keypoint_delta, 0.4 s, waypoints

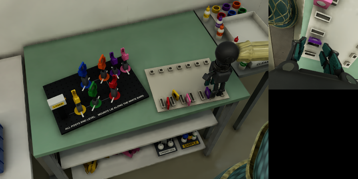R 343 988 712, 0 100 1, -24 -1 97, 54. Camera 1849, -1 81 58, 100 1 0

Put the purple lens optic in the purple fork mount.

R500511500500501500500500500
